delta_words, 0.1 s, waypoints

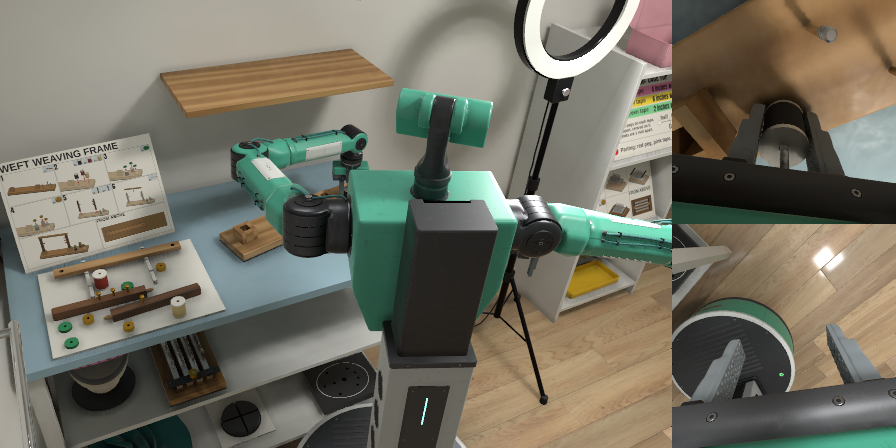R 581 1145 1413, 0 100 0, 100 0 -9, 76. L 98 1102 1702, 0 100 0, 100 0 7, 35. Base. Camera 1151, 3 58 81, 100 -5 0

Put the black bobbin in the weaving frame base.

R left 1 up 1 cw 1 L down 4 tipaway 0 open 13 B500499500
